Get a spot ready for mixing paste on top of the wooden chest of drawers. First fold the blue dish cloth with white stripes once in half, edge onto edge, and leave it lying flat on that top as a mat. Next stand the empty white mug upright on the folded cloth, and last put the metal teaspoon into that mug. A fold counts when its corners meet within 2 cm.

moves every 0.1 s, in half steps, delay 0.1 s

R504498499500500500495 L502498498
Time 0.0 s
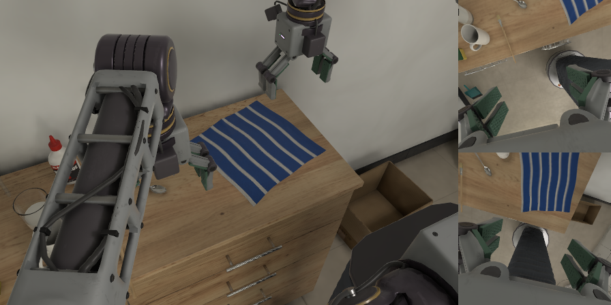C548 R533617403501600500591499542112e633573407 L476616336499600500591501542112e477575237

R509506504500506500500 L505512495500506500500
R516520511500516500486 L508536491500514500500
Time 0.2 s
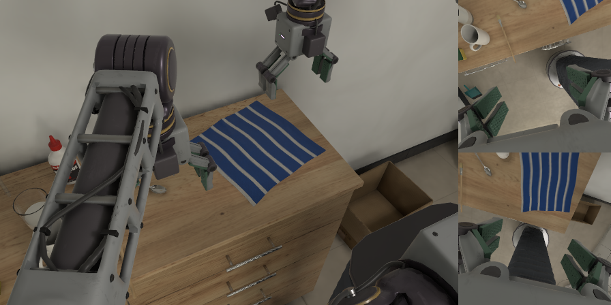C548 R533618403501600500591499540107e633573407 L476617336499600500592501540112e477575236

R525536521500526500500 L511566486500524500500
R532548526500534500489 L512590480500532500500e496534479
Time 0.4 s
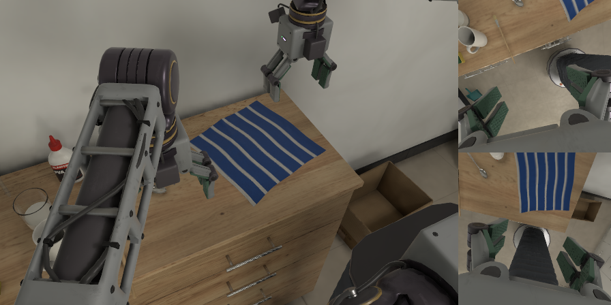C548 R535622405501600500595499532098e636575409 L477624335500600500595500533112e476579235

R537556531500540500500 L514606478500538500500e504522476
R539560532500542502487 L516610479500540500500
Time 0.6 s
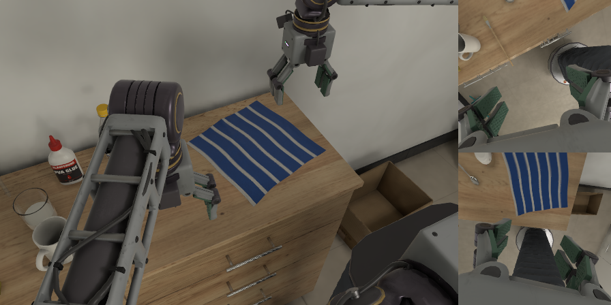C548 R539628409501600500598499518088e640576411 L478635333500600500598500520112e477582232

R541562534500544502500 L524612492500544502500
R538562535500544500488 L535608510502548502483
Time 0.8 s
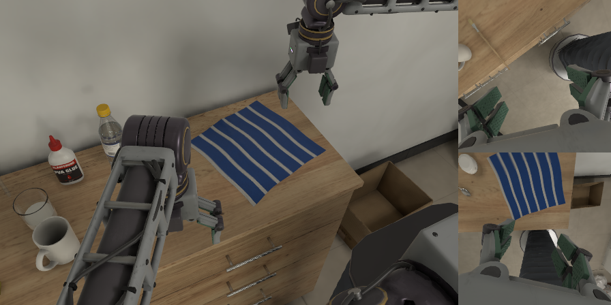C548 R543635412500600500600500502078e644579413 L480648331500600500600500504112e476583231

R533554530500538500500 L540588528500544500500
R526542523500528500500e517510507 L536554535500532500500
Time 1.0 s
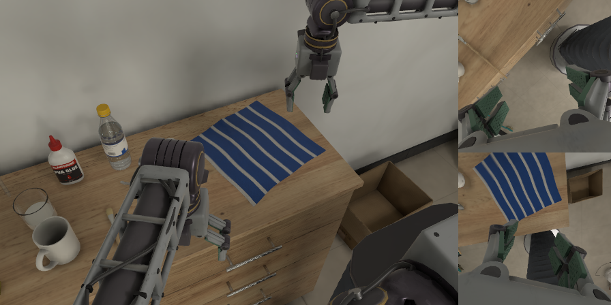C548 R547641416500600500599500488069e647581414 L484658334500600500599500487098e472588235

R521530516500522500500e513506504 L532532538500524500500
R519524516500520500500e511506504 L532526536502520500500
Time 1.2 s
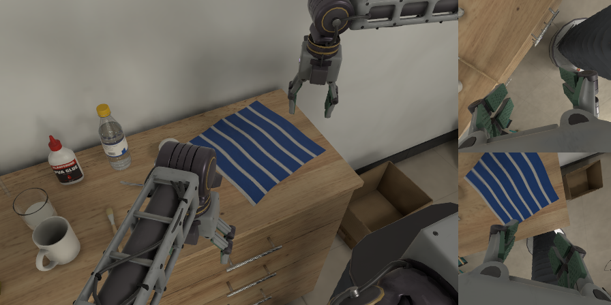C548 R548645418500600500598499479069e649581415 L486662339500600500597500478095e466594240

R520524512500518500490 L530522536502518500486
R518520511502516500500 L526514533500516500500
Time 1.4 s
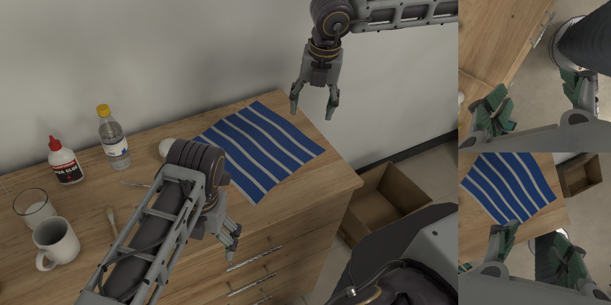C548 R550648419500600500596499473060e651582415 L489665343500600500596500471088e462604246

R514518511502514500500 L523506531500512500500
R512516510500514500500 L523504529500510500500
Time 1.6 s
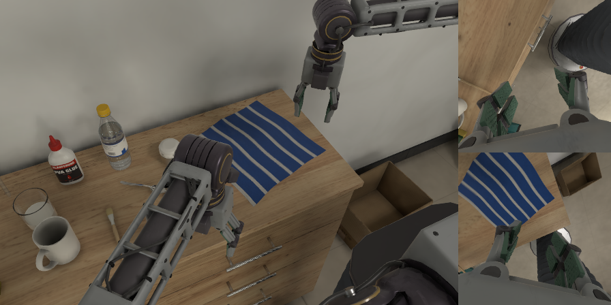C548 R551650421500600500595500468059e652582415 L492666346500600500594500467081e459616251

R513518508500514500500 L523504529500510500500e490592557
R515516509500514500500 L523506529500512500500
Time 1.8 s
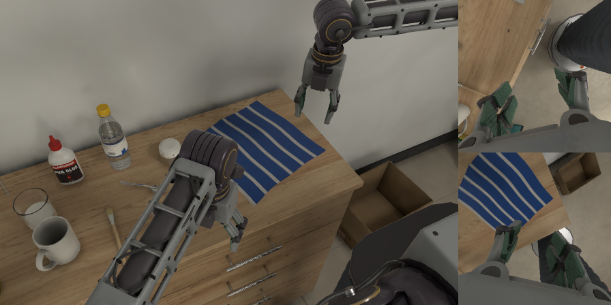C548 R552652422500600500593500463059e653583416 L494666349500600500593500463081e458625257

R517518509500514500490 L523504531500512500487e496560554
R518522511500518500500 L529504540500514500500e498554569
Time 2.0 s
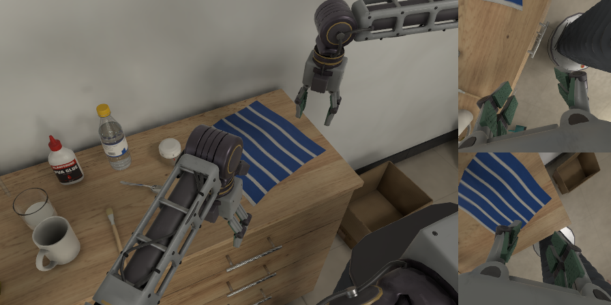C548 R554654423501600500591499458058e654584416 L496667353500600500591500459080e458631262

R518530513500522500500 L535504551502516502500e499552581
R519534518500524502500 L540504558502518502500e505556592
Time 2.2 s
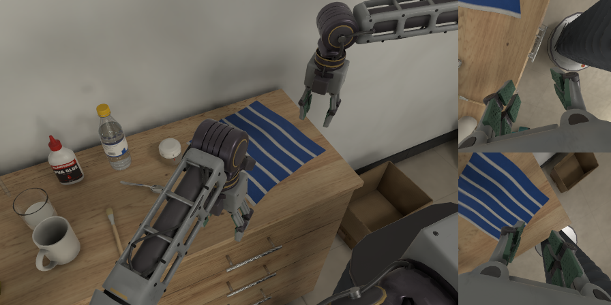C548 R555658424501600500587499451049e655585417 L499668358500600500589500454068e458637270

R523538520500524502497 L541506562500520500486
R527544521500522500500 L548510572500524500500
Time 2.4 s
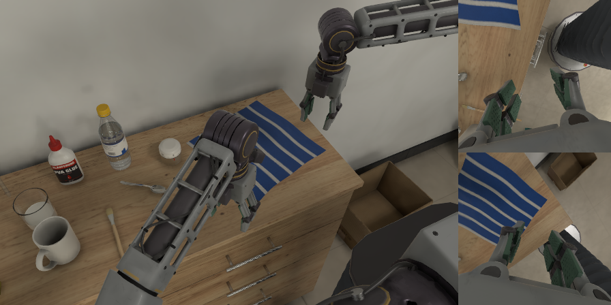C548 R557662427500600500582500443046e657586417 L503669365500600500585500448060e459642280

R529554522500520500500 L554514581500528500486
R530566526500520500500 L557526588502528500500
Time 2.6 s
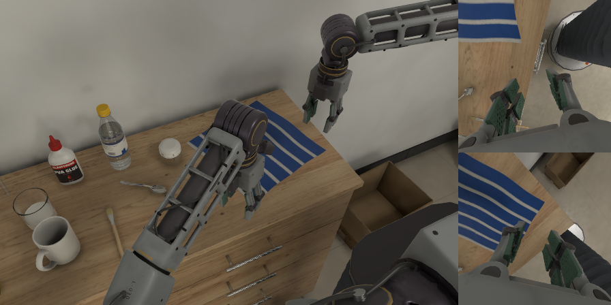C548 R560668429500600500578500437046e658588418 L508670373500600499580500440046e461648292

R533574528500520500500e511528508 L559540590502526500500
R532574526500518500500 L555560579502522500500e524504578
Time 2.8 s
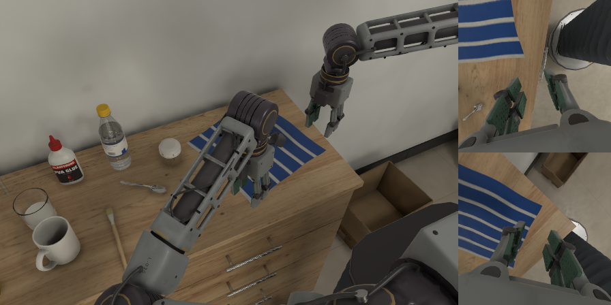C548 R563676432501600500573499432046e660591419 L514675383500600499574500432046e466652302

R526566523502514502500 L545568565502516500500e510480557
R519550516502512502500 L530562548502510500500e509488538
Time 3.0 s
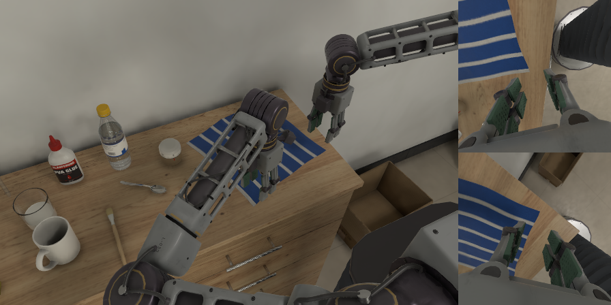C548 R566683435500600500569500428046e661594419 L519682391499600499569500428046e467650309

R517536509500508500500 L521546532502508498500
R509518504500504500500 L512526514
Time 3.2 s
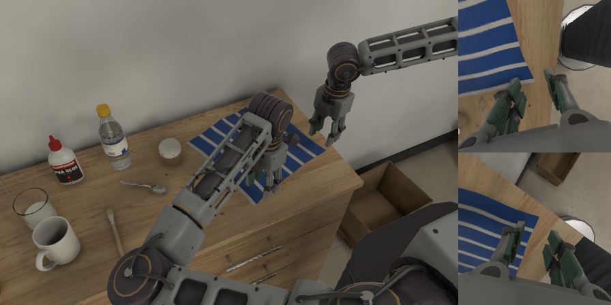C548 R568688436500600500567500426046e662596420 L522687395500600499567500425046e468650312

hold
R500496498
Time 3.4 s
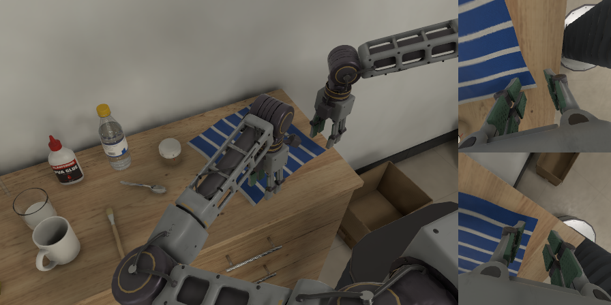C548 R568689437500600500566500425046e662596420 L522689396500600500566500425046e469651312

hold
hold
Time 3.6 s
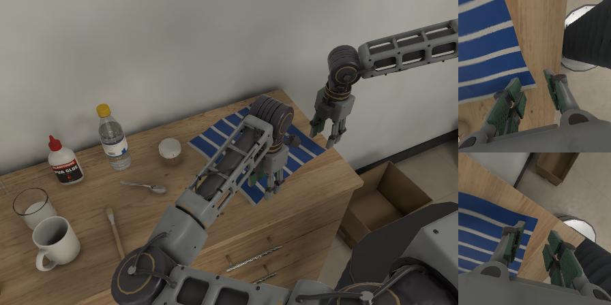C548 R568689436500600500566500425046e662596420 L522689395500600500566500425046e469651312

hold
L500496498
R503496496 L500494498
hold
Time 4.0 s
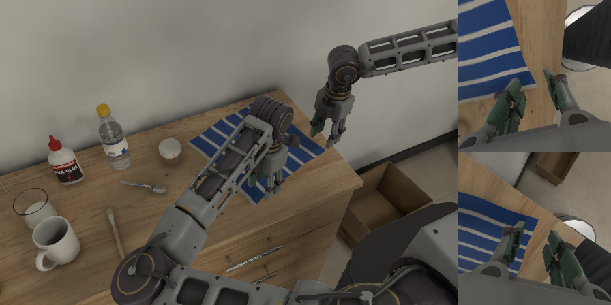C548 R568689437500600500566500425046e662596420 L522689395500600500566500425046e469651312

hold
hold
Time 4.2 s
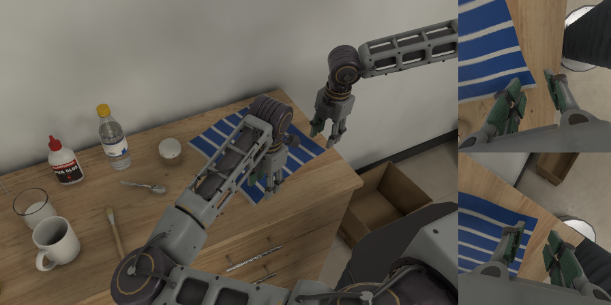C548 R568689436500600500566500425046e662596420 L522688395500600500566500425046e469651312

R500520500500506500495 L498514500500494500495
R500544500500512500489 L492530501500486500488
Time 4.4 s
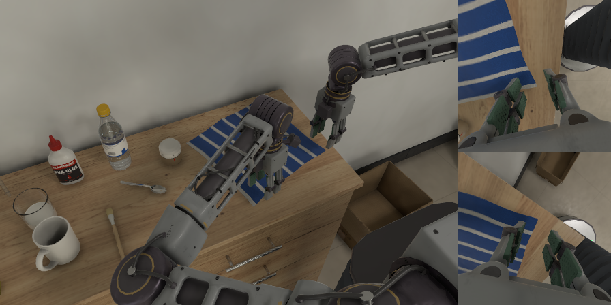C548 R568689436500600500566500425046e662597420 L522689395500600500567500425046e469651312

R500560498500516500500 L489542502500480500500
R498558500502516500500 L489540502500480502500
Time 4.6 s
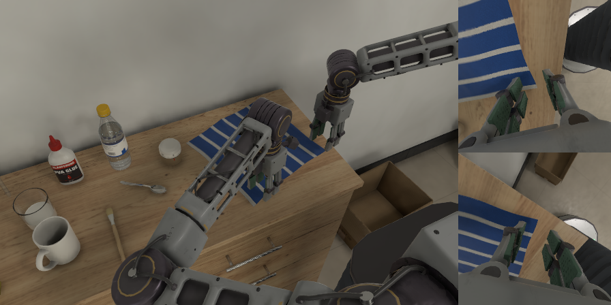C548 R568695436500600500562500422034e660600421 L520693396500600500571500430034e469653311

R500548498500510500500 L494534501500488500500
R502534498500504500500 L498526500502496500500
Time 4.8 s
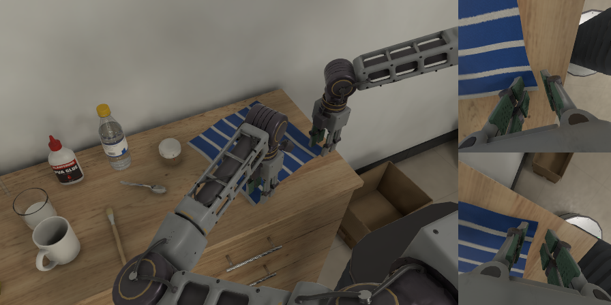C548 R568701437500600500558500418035e659603421 L519697396500600499576500435034e469654310

R500524498 L500524498
R500522498 L503524496
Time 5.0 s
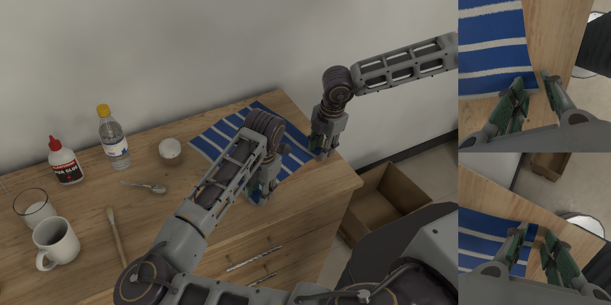C548 R568705437500600500557500418035e658604421 L519700396500600500576500435034e469655309

R503516496 L500514498
hold
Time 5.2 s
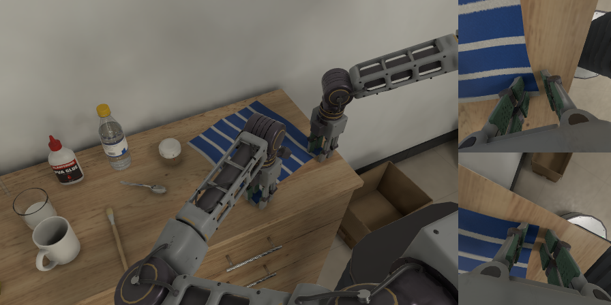C548 R568705437500600501557501418034e658604421 L519703396500600500576500435034e470655309

hold
R500508500496500499490 L497502504500498500492
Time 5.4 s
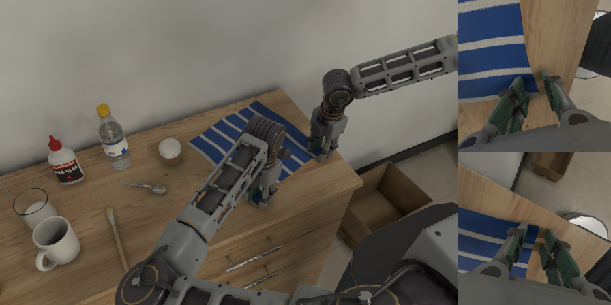C548 R568705437500600501557502418035e658604421 L519703396500600501576501435034e470655309

R499504504496500499482 L493504505500498500483
R497504504 L493504505
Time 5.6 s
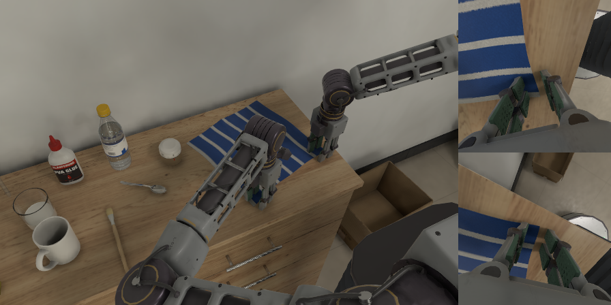C548 R567705437499600501557501418026e658604421 L519703397499600501577501436024e470655309

R498506502498500498491 L495504503498502500491
R497506504 L493504505
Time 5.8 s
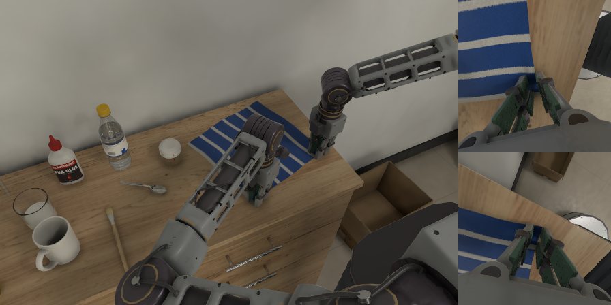C548 R567705438500600501557501418015e657605421 L518703397499600501577501436014e470655309

R497506506498500500495 L493504505
R497506508498500500495 L493506505500498498495
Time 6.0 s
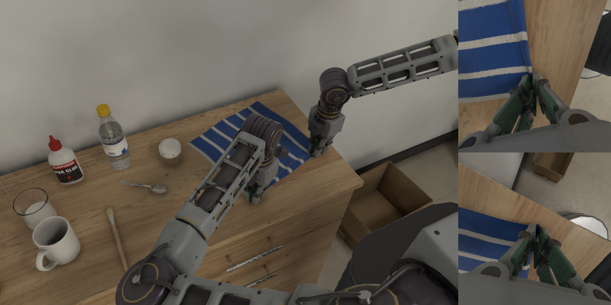C548 R566705439500600501557501418007e656605421 L517703398499600500576501435006e470655310

R499506508 L493506505
R499506506 L493506503500500500500
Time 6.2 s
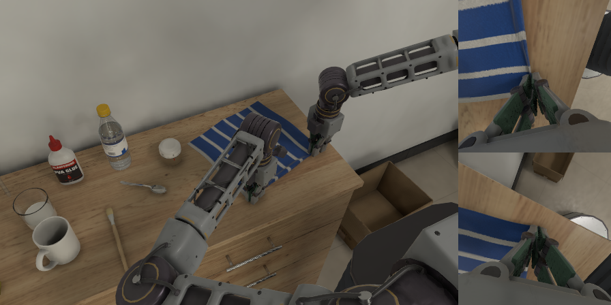C548 R566705439500600500557500418002e655605421 L517703399500600501577500436002e470655310

L496506501
hold
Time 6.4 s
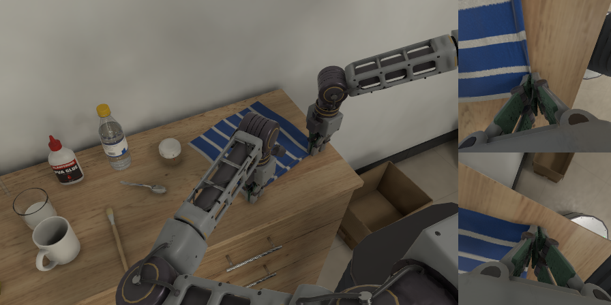C548 R565705440500600500557500418002e655606421 L516703399500600501576501436002e470655310

hold
R510488492500498500500e504488499 L508486489498502500500
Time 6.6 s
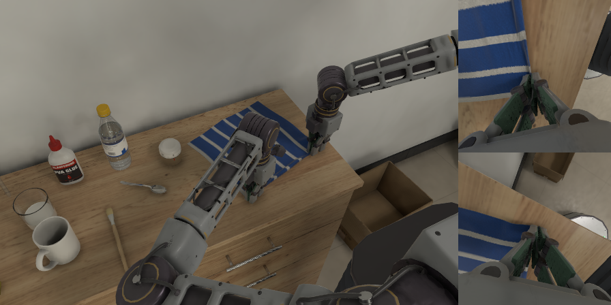C548 R565705440500600500557500418002e655606421 L516703399500600501576501436002e470655310

R518468481500496500500 L516466481498504500500
R526446470500494500500 L526446470500506500500
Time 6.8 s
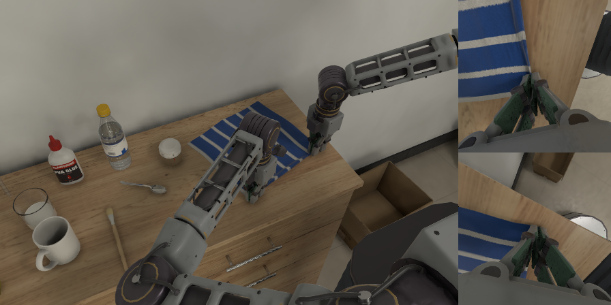C548 R567703438500600500558500418002e657603421 L517701398500600500576500435002e469655309

R534434461500494500500 L536436460500508500500
R536430458500492500500 L543430453500510500500
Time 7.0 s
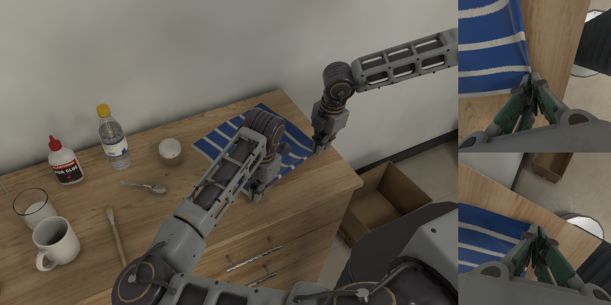C548 R569697435500600500559500420002e662599421 L521694394500600501574500433002e468653309

R539430456500492500500 L543430453500510500500e488468508
R539430456500492500500 L543432455498510500500e483448515
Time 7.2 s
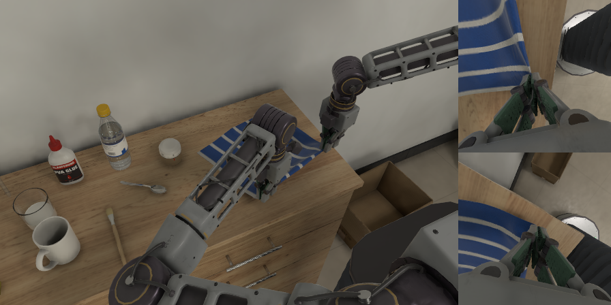C548 R573690430500600500562500421002e667595419 L525687389500600501571501430002e467651309

R537434456500492498500 L540434457498510500500e481440515
R532442461500492498500 L538440460498508500500e487454514
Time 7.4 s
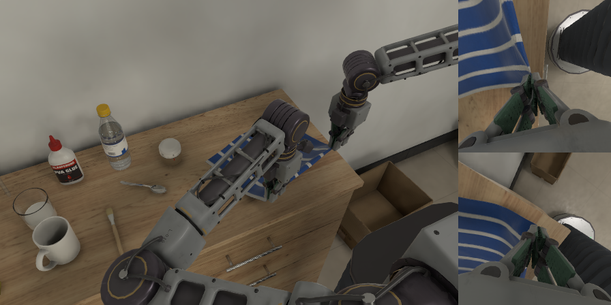C548 R577683426500600501564501423002e672592418 L530681384499600501569501427002e465644310

R526452468498492500500 L530452467498506500500e490464510
R516470481498496500500 L518472481
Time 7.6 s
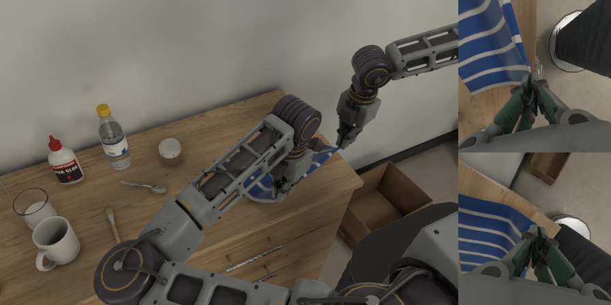C548 R580678422500600501566501425002e676590417 L533676381499600501567501426002e464640311

hold
L500498498
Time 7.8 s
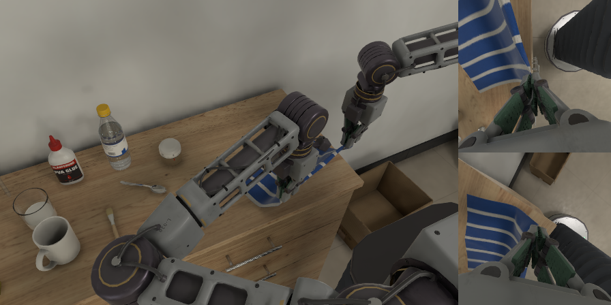C548 R581677422500600500566500425002e677589416 L534674380499600500567501426002e464639311

L500498498500502498500
hold
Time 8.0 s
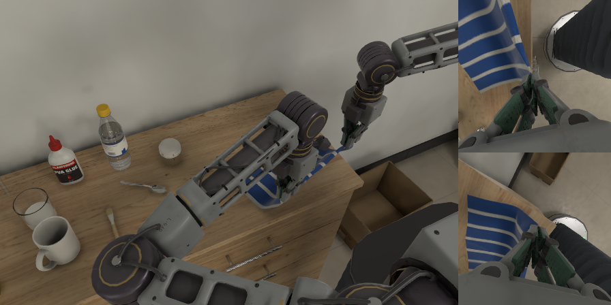C548 R580677422500600500566500425002e677590416 L533675380500600500567500425002e464640311

hold
hold
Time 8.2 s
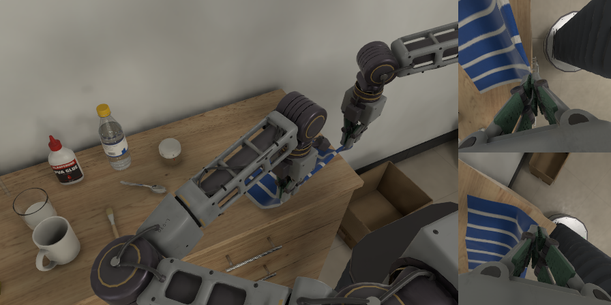C548 R580677422500600500566500425002e677589416 L534674380500600500566500425002e464640311

hold
R487498514 L487498516
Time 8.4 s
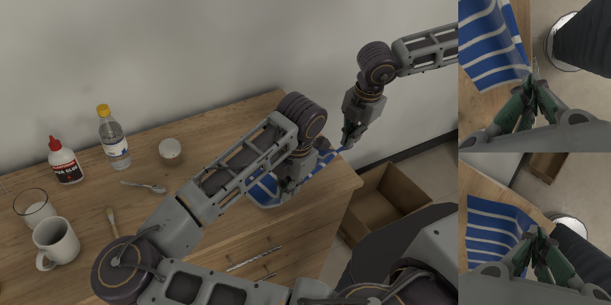C548 R580677422500600500566500425002e677589416 L534674380500600500566500425002e464640311

R472498531 L474498532
R459498547500498500500 L461498548500498500500
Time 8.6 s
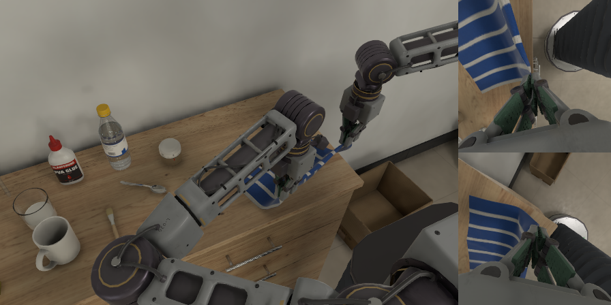C548 R578677425500600500566500425002e674590417 L531674383500600500566500425002e464639311

R451500558e443508510 L451502558
R446506559e435512510 L446506561
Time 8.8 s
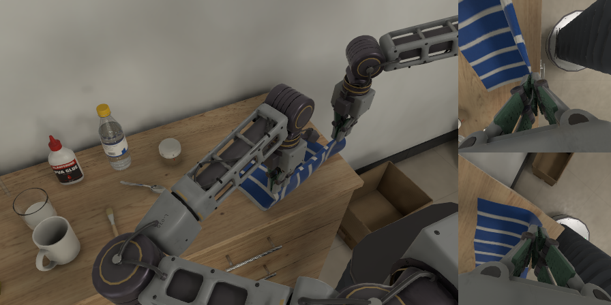C548 R572677431500600500567500426002e668591418 L526675389500600500567499426002e464639313

R446512559e433520510 L446512559
R449518558e433526508 L448518560
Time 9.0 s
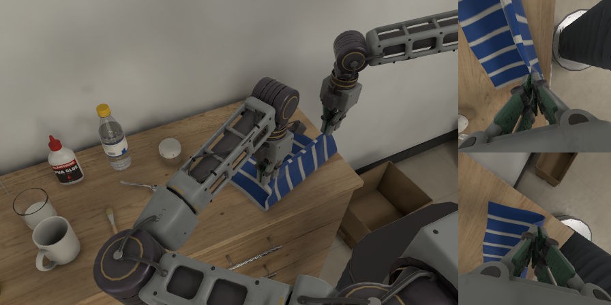C548 R566679438501600500567499426002e662592419 L520676396501600499567499426002e465638314

R451526556e434530506 L451526556
R451532554 L451534554
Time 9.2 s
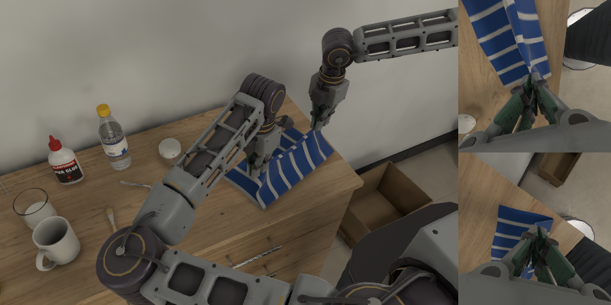C548 R561682444501600500567499426002e655595420 L515679402501600499567499426002e466639316

R452536552 L452538552
R461542544 L460542543
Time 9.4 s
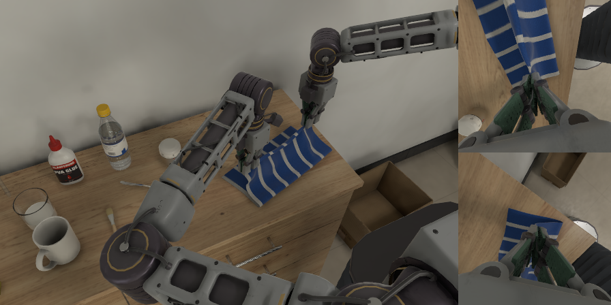C548 R556686449501600500567499426002e648599420 L509683408501600499567499426002e467640318

R469544535 L470544533
R479546525 L482546523
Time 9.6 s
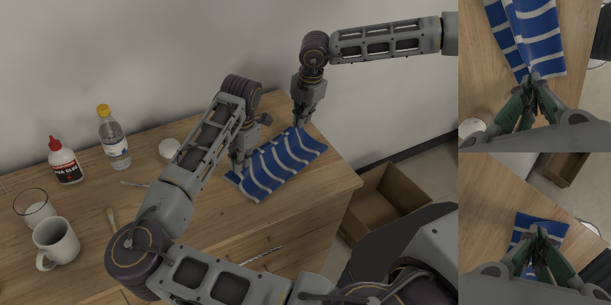C548 R552691454501600500567499426002e643603420 L505688412501600499567499426002e468641319

R487546516 L487546516
R492544513 L490542512
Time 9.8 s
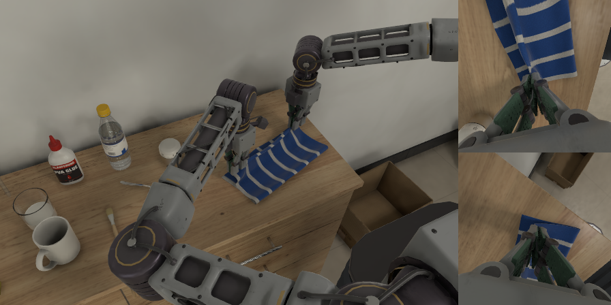C548 R550696456501600500567500426002e640607420 L504693414500600500567499426002e469643319

R492538511500500500500 L492538509
R495524505 L495522505
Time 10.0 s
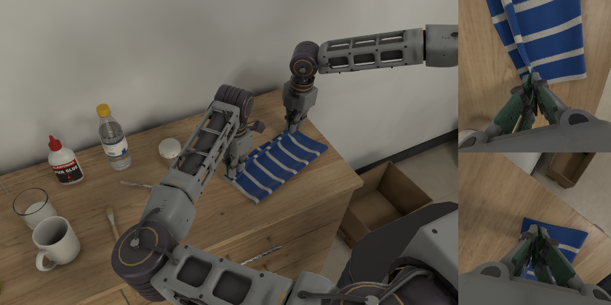C548 R549700457501600500567499426002e637610419 L503698415500600500567500426002e469644320

L500506502
hold
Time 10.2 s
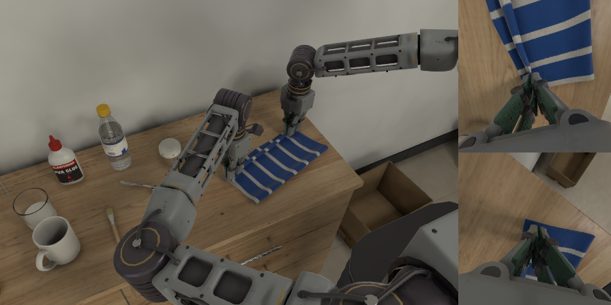C548 R549702457501600500567499426002e637611419 L502699416500600500567500426002e470644320

hold
hold
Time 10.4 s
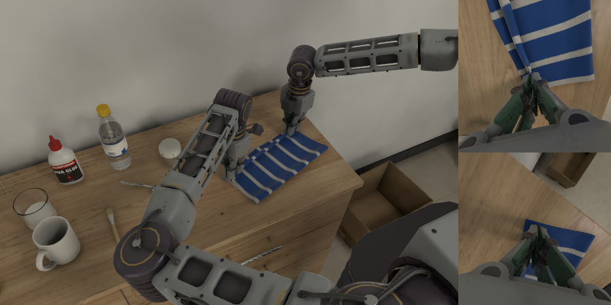C548 R549701457501600500567499426002e637610419 L502699415500600500567500426002e470644320

hold
hold
R504498499
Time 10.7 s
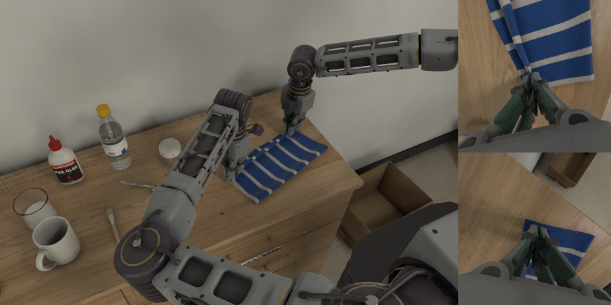C548 R549702457501600500567499426002e637610419 L502699416500600500567500426002e470644320

hold
hold
hold
